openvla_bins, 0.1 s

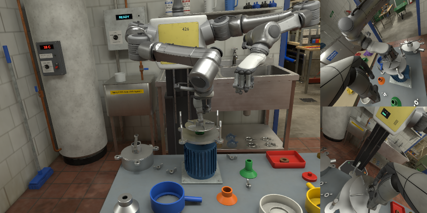R 158 52 922, 8 94 33, 20 -34 92, 9, tips 17 33 122, 18 69 124, 7 47 80, -11 43 71. L 315 -53 888, 7 94 33, 77 -26 58, 9, tips 17 -33 122, 18 -69 124, 7 -47 80, -11 -43 72. Base. Camera 602, -7 -94 -32

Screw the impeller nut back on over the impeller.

128 128 128 128 128 128 21 128 128 128 128 128 128 128 128 128 128 128 128 128 128 128 128 128 128 22 128 128 128 128 128 128 128 128 128 128 128 128 128 128 128
